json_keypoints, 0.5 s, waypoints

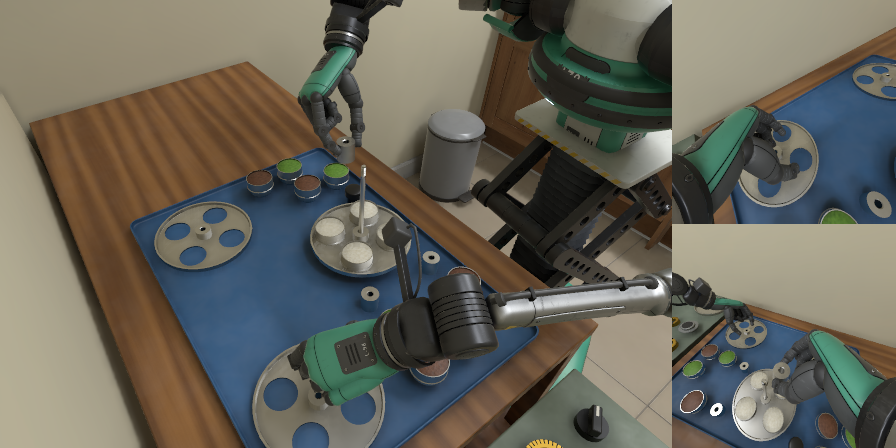R 549 -34 1037, -9 48 -87, 99 17 -1, 12, tips 15 28 124, 15 64 125, 7 45 63, -10 42 56, -22 42 51. L 695 190 893, -6 -44 -90, -99 12 1, 32, tips 15 -14 124, 15 -79 126, 6 -44 74, -10 -40 66, -21 -39 60. Camera 814 461 1410, -32 -64 -69, -89 45 -1
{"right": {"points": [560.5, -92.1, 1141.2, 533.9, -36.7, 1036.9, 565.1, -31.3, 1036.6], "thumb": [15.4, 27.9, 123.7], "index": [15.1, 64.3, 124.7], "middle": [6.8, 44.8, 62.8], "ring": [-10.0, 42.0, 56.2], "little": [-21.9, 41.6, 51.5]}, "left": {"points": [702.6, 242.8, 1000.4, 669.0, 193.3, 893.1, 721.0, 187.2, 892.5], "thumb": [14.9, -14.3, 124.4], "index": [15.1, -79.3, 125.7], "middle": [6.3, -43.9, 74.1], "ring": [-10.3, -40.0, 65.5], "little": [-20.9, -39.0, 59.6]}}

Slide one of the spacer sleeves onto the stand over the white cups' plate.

{"right": {"points": [543.1, -69.7, 1149.1, 521.9, -13.2, 1044.9, 541.6, -9.8, 1044.6], "thumb": [16.2, 42.9, 119.1], "index": [17.4, 50.4, 120.1], "middle": [6.7, 44.3, 63.4], "ring": [-10.6, 42.4, 55.6], "little": [-21.5, 41.6, 51.4]}, "left": {"points": [718.8, 275.6, 974.4, 694.6, 215.4, 871.0, 738.8, 214.7, 870.6], "thumb": [14.9, -18.2, 124.4], "index": [15.4, -74.7, 125.6], "middle": [6.3, -43.5, 73.1], "ring": [-9.6, -40.2, 65.6], "little": [-21.0, -39.1, 59.3]}}
